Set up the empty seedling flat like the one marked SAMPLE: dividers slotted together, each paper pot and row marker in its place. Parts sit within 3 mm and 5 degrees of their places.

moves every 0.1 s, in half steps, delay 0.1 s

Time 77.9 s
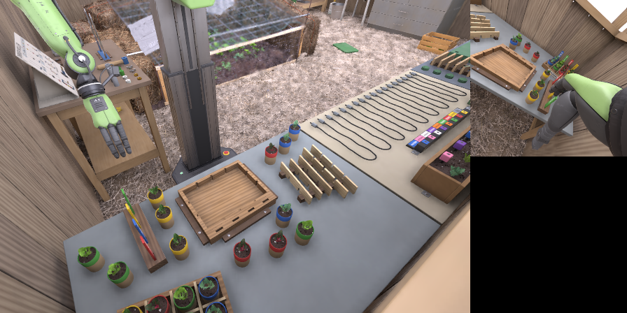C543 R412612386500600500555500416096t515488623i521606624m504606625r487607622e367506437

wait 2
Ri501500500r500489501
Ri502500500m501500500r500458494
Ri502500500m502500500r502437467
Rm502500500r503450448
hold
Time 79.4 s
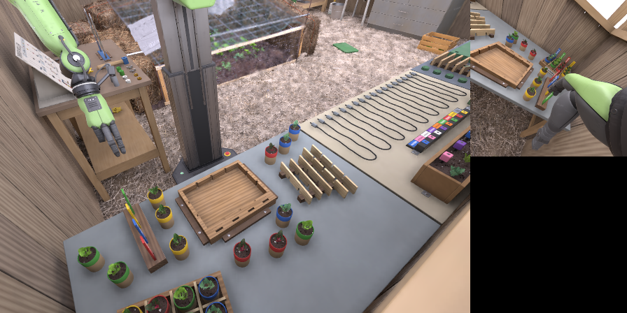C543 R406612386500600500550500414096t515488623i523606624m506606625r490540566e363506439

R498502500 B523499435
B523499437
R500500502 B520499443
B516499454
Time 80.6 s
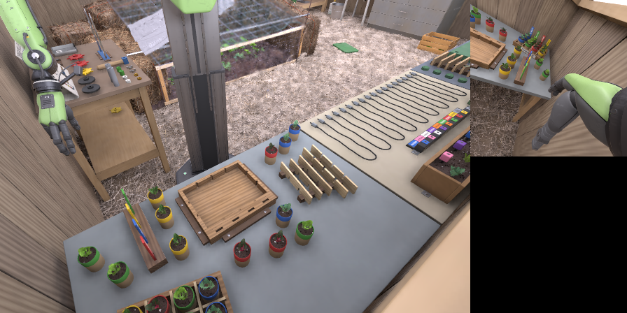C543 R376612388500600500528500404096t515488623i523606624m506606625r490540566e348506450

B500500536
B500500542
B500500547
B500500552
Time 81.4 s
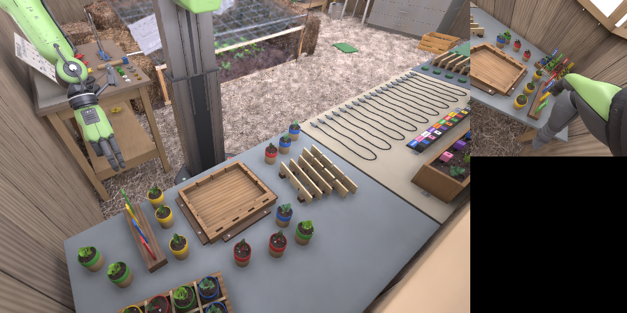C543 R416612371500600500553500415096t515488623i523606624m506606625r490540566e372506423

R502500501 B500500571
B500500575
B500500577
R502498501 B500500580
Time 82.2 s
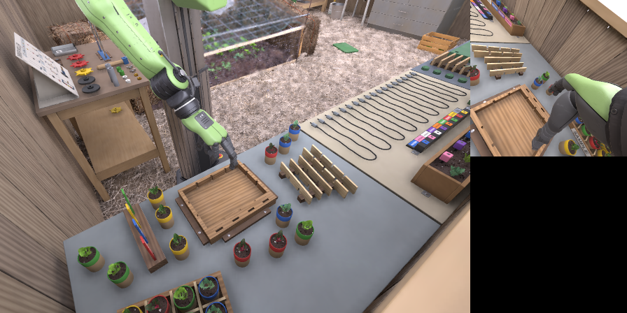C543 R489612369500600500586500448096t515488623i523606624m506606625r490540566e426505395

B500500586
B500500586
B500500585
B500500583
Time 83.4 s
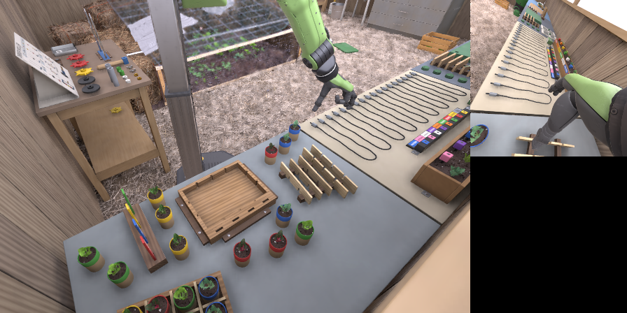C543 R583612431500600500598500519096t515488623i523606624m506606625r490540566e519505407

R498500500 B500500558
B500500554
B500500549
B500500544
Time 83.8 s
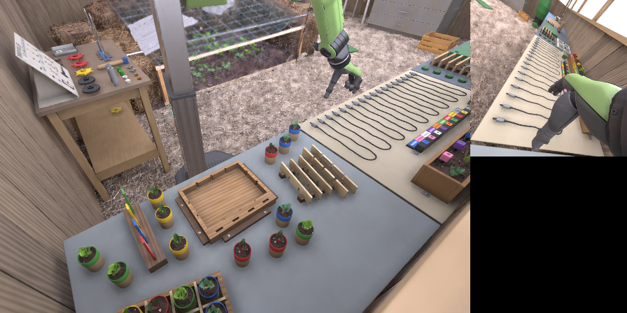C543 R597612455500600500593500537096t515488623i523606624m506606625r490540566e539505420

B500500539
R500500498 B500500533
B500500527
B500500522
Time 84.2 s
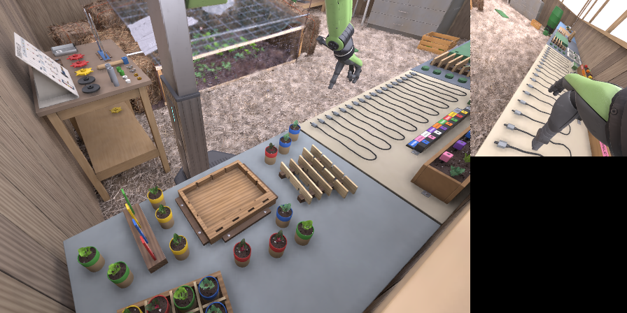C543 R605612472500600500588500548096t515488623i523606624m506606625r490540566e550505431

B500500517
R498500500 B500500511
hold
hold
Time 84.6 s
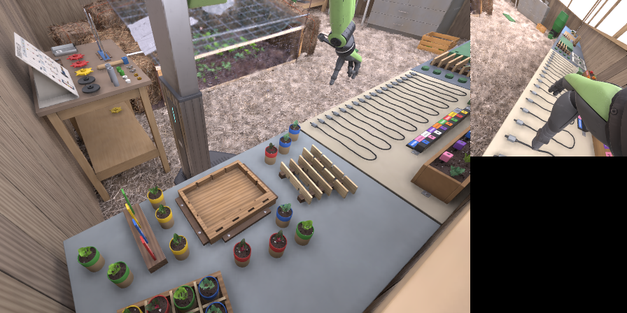C543 R607612480500600500585500552096t515488623i523606624m506606625r490540566e555506436

hold
hold
R500500500
hold
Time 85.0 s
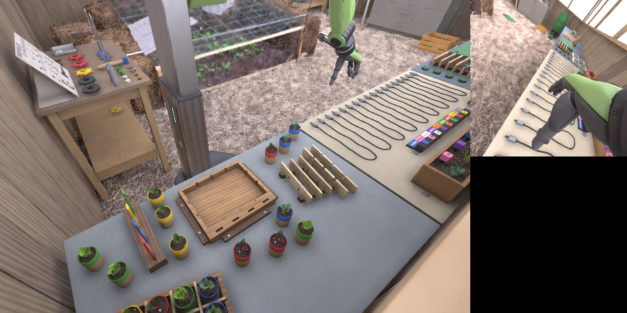C543 R607612480500600500585500552096t515488623i523606624m506606625r490540566e555506436

hold
R497506489501500502500t500502501i500496501m500498500
R492516475t500510501i500486501m500489500
R484528458503500505500t500511501i500486501m500488500
R479536440506500508500t500514501i501489500m500488500
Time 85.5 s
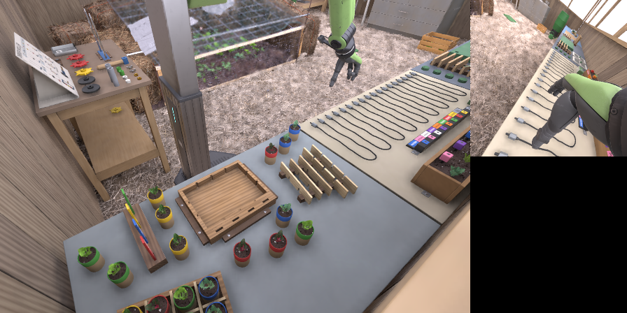C543 R606614478499600501585501552095t515491624i523599626m506603625r490540566e553507434

R472546418508500510500t500512500i501489500m500488500
R462552401506502508500t500512500i500489500m500488500
R455554389507502506500t500512500i500489500m500488500
R450550385505504503500t500511500i500488500m500488500
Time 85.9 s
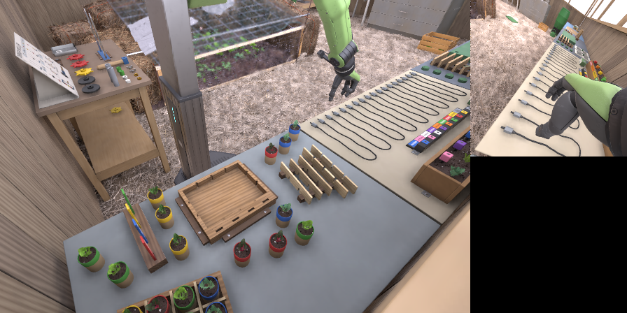C543 R600623461493600506585503552062t515508625i524583626m506586625r490540566e544517426

R447548382502504499500t500510500i500488500m500488500
R444546384501506496500t500509500i500494500m500489500
R444542386498506493500t500509500i500495500m500495500
R444540386496506493500t500503500m500496500
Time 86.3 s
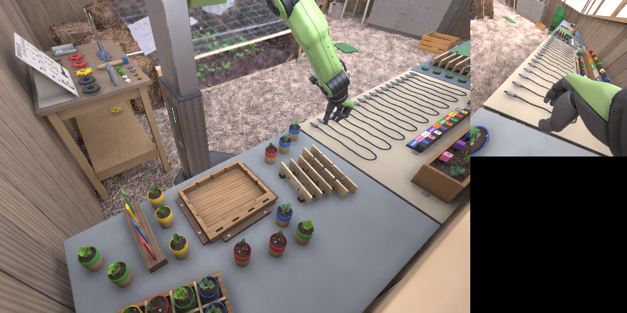C543 R589634435493599509587502549035t515520625i524570626m506571625r490540566e528529419

R443538389492508492500i500498500m500499500
R445534394488508491500t500504499i500497499m500496499r500500499
R453528413488508491500t500502500i500500499m500499500r500500501
R462522434488508493500t500502500r500500501
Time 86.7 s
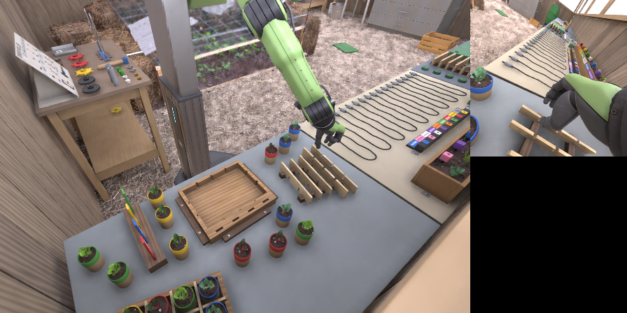C543 R576643411500600504589498545028t515524624i524567626m506568625r490540566e516540417

R475516456491506494500i500501500
R485512471493504496500
R493508486r500500499
R499502496
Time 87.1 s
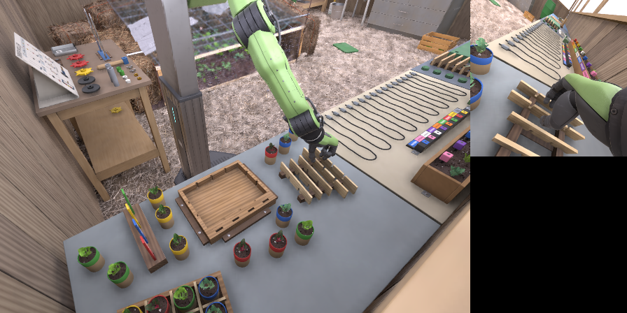C543 R570646399505600498591497541026t515526624i524567625m506567625r490540567e510546418

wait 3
R500500500
hold
hold
R509486505502492501500
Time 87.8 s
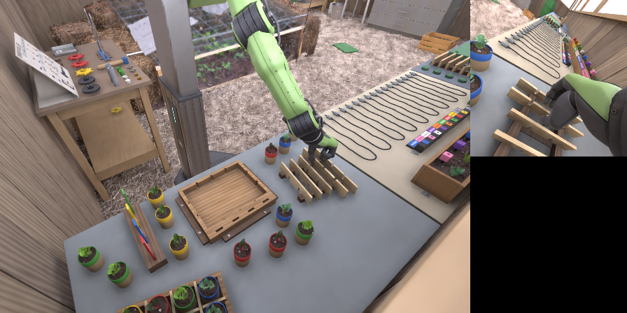C543 R570647399505600497591497541026t515526624i524567625m506567625r490540566e510546418

R518476509499488502500
R516496510498496501500
R506520510497504497500
R500518506497506497500
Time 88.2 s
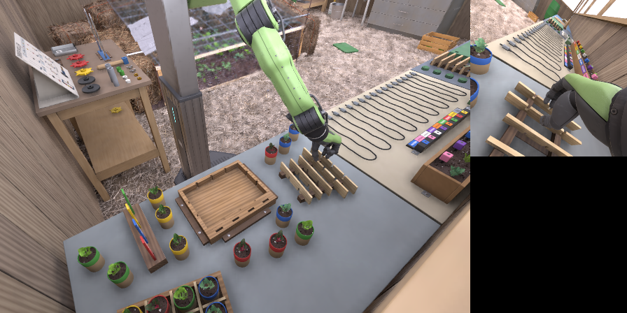C543 R573645400505600496590498544026t515526624i524567625m506567625r490540566e512543418

hold
hold
R499500502
hold
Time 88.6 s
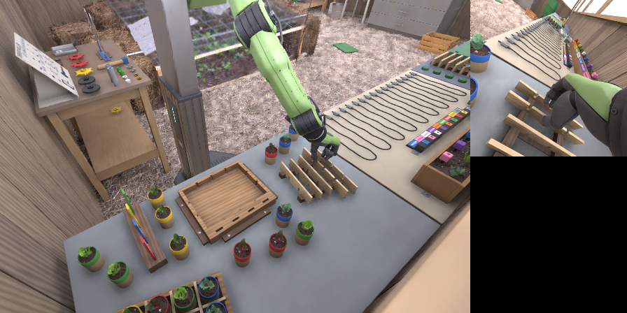C543 R573647401505600495590497543026t515526624i524567625m506567625r490540566e511545418

hold
hold
R498504501499500498500t500505500i500496501m500495500
R497512503497500497500
R497520503491502495500t500502500i500498500m500499500
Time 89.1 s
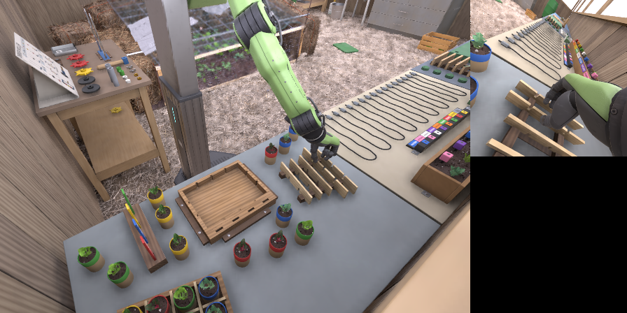C543 R573648401506600494590497543021t515529625i524565626m506565626r490540566e511546418

R499528504489502493500t500507499i499497499m500497499
R499526504489502495500t500501500i500499500m500499500
R499520504493502496500i500499500
R499510502
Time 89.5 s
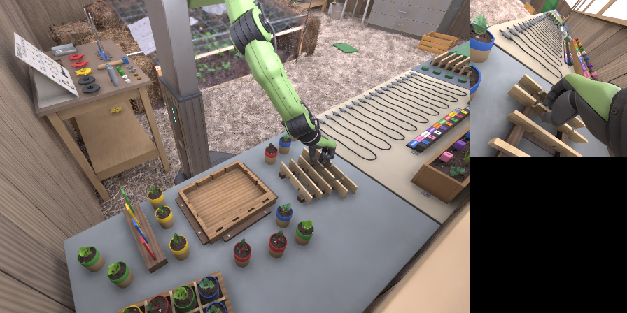C543 R572653401510599487591497542014t515533624i524562625m506562625r490540566e509550420

R500504500498500499500
hold
hold
Rt500504500i500496500m500496500
R500498500t500505500i500495500m500495500
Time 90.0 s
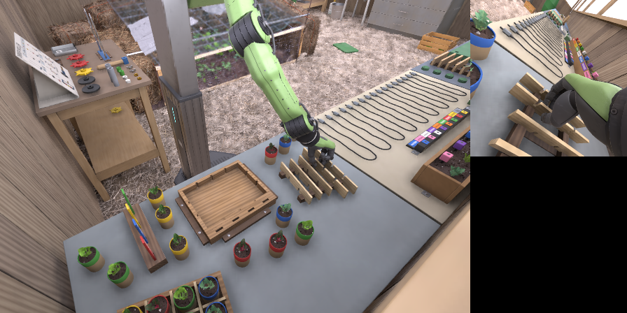C543 R572654401510598486591496541015t515532624i524562625m506562625r490540566e508552421

Rt500505500i500495500m500495500
Rt500505500i500495500m500495500
Rt500505500i500495500m500495500
Rt499500500i500494500m500497500
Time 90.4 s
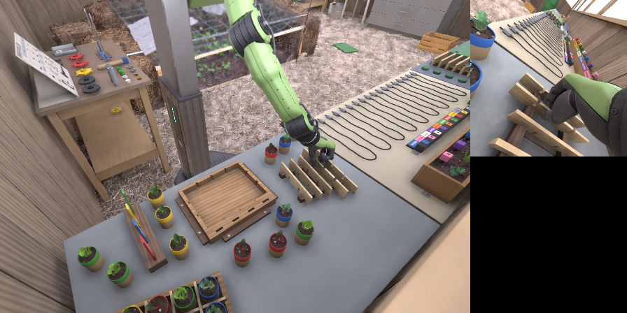C543 R572654401510598486591496542005t515537625i524557626m506556626r490540566e508551421

Rt500504498i499498499m500498498
Rt501510496i499497498m500497497r500500498
Rt502516494i499496497m500495497r500500497
Ri499495498r500500497
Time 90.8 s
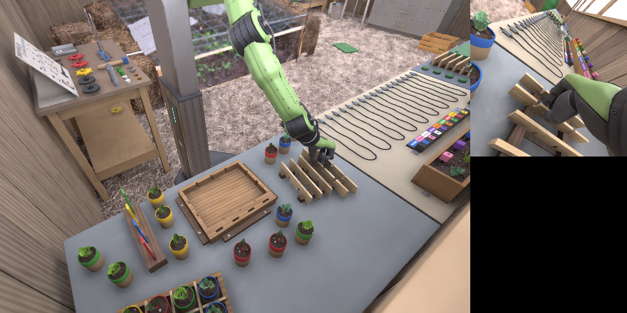C543 R573654401510598486591496542003t515537624i524555626m506555625r490540565e508551421

Rt501513496r500500497
R500494500501500502500t501512496i498494498m499494497r500500497
R501488498r500500497
R503480497503500505500r500501497
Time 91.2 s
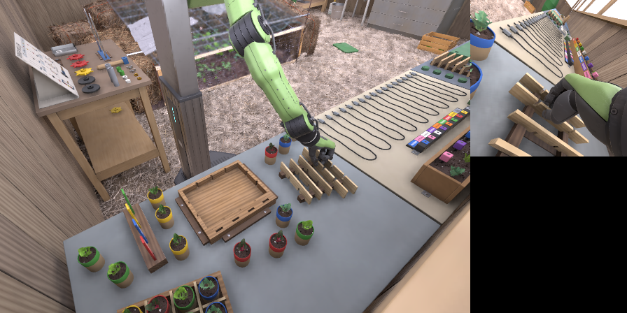C543 R572653401510599486591497541001t515539624i524555625m506555625r490540561e508551420

R503472497504500507500
R511464499501500511500r500501497
R520460501496500514500
R539460517490504514500
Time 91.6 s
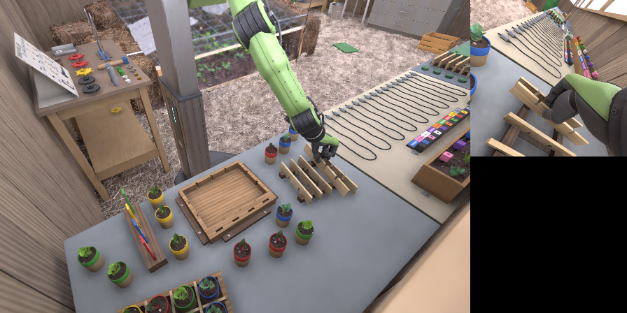C543 R574648400504599488591501542001t515539624i523555625m506555625r490541558e512544418

R554462539486508513500r500501499
R559474574490516506500
R557484604497524497500
R542488621501520490500
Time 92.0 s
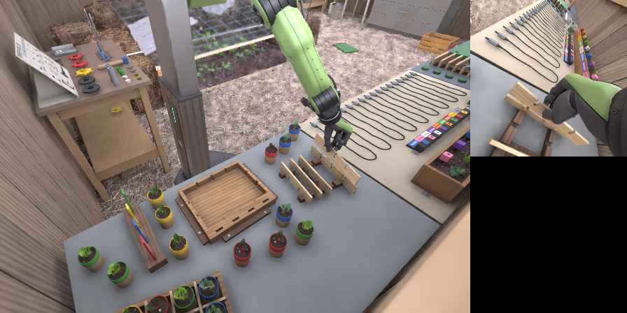C543 R584640409495598481593512535001t515539624i523555625m506555625r490542556e524531417

R526484627503512488500
R513478628503504488500
R503474627503498490500
R496470623503492490500
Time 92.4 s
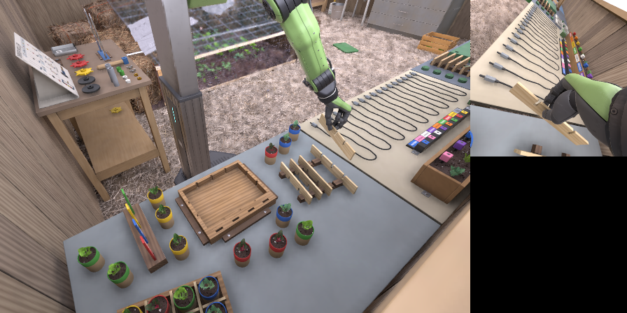C543 R590637436500598482597504525001t515539624i523555625m506555625r490543556e528529419

R488468613504486493500
R486470591503486495500
R485474571501488496500
R489482549501490496500
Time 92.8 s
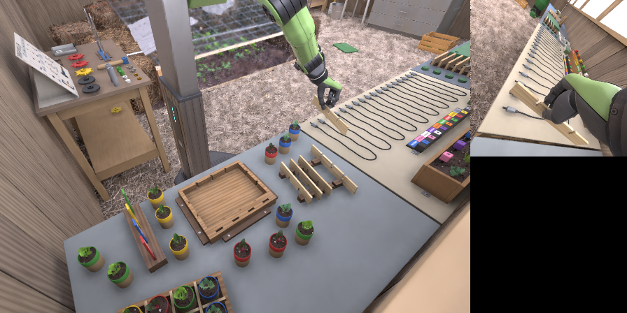C543 R589630460507599484594498533001t515539624i523555625m506555625r490543556e528531419

R494488531502492499500
R496494515
hold
hold
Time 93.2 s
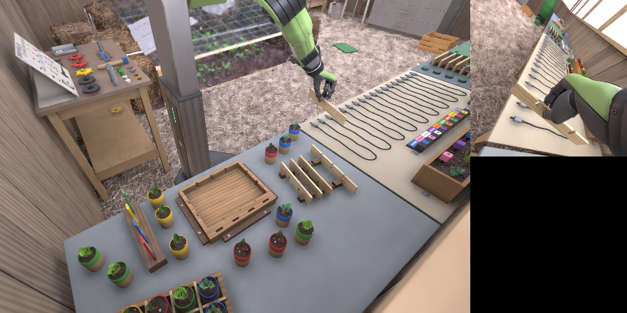C543 R587627468510599486592496538001t515539624i523555625m506555625r490543556e528531419

R500500500
hold
B500500495
B500500486
B500500475
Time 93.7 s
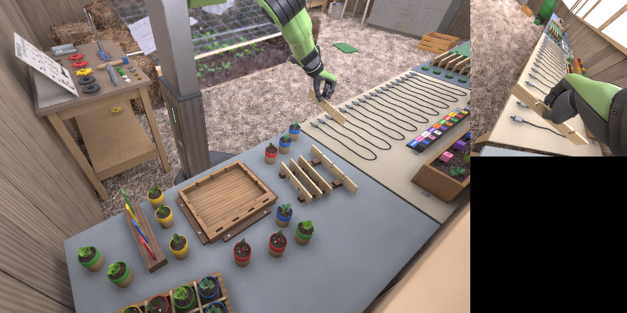C543 R587627467509599486593496537001t515539624i523555625m506555625r490543556e527531419

B500500465
B500500455
R498500500 B500500447
B500500440
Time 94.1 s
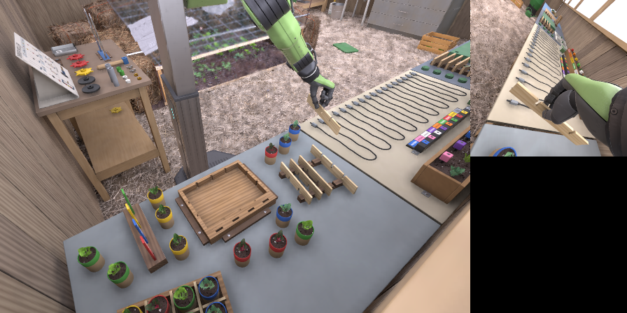C543 R579627452508599485596496526001t515539624i523555625m506555625r490543556e517531412

R498500500 B500500434
B500500428
R500500498 B500500425
Rt501511496i499493497m500494498r500501500 B500500422
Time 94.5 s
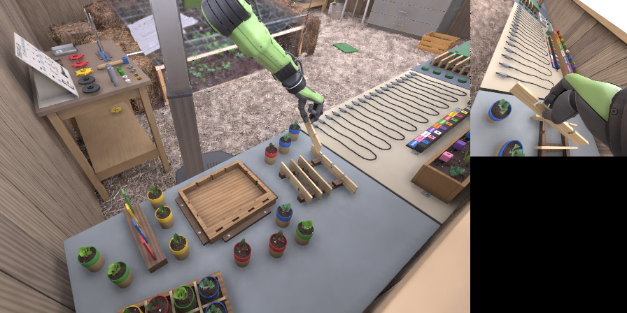C543 R562627428504599484600497506001t515539624i523555625m506555625r490543556e494531403

B500500421
B500500420
B500500422
B500500424
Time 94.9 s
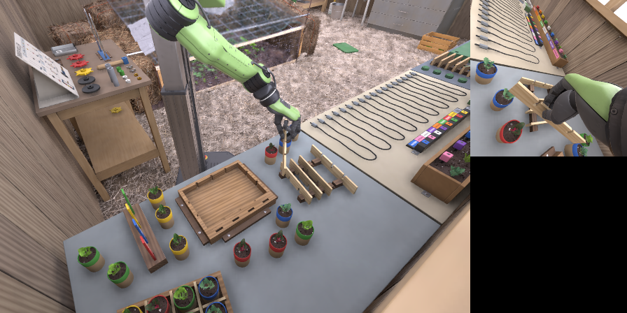C543 R537627405500599483598497482001t515538624i524555625m506555626r490543556e465531397

B500500428
R501498502498500501500 B500500433
B500500440
B500500448
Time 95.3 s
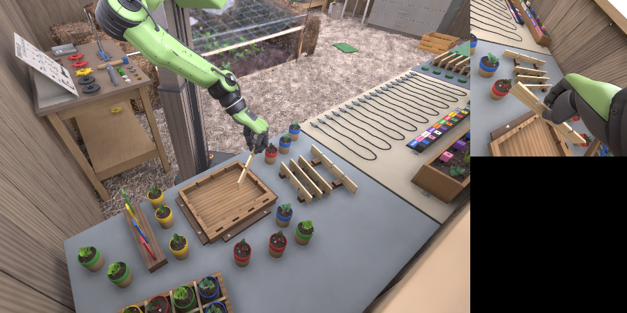C543 R510627391497598483592496461001t515538624i524555625m506555626r490543556e437532399

R501500502 B500500456
B500500465
B500500474
B500500485
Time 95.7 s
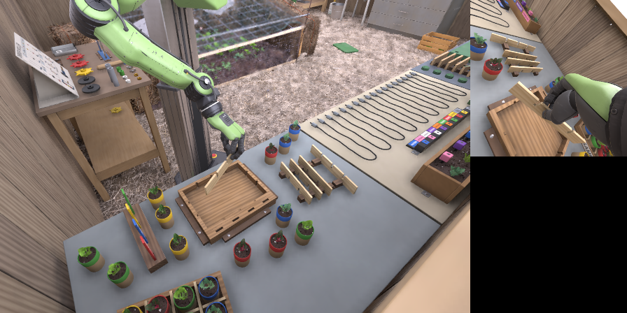C543 R493627385495598483587496450001t515538624i524555625m506555626r490543556e420532403

R504498502500500500500 B500500494
hold
R501500502
hold
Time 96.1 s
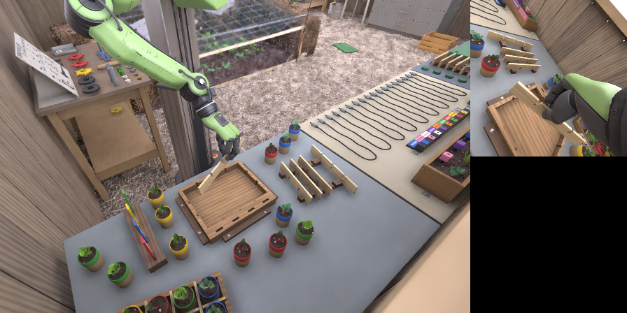C543 R491627385494598483586496448001t515538624i524555625m506555626r490543556e416532404

hold
hold
R498502501497504500500
R497508500496508498500
R493516498495518497500
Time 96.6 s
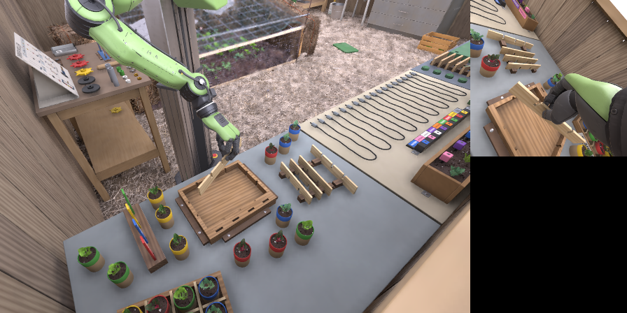C543 R491627385494598483585496447001t515538624i524555625m506555626r490543556e416533405

R493524495495530497500
R497530490496538498500
R502530486497542500500
R504522486500534500500
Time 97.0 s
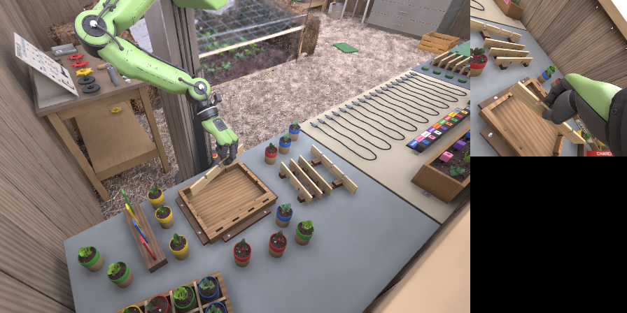C543 R489632384493598481572492432001t515538624i524555625m506555626r490543556e410550416

R505512491500520500500
R502504493
R502500499500502500500
R500498500
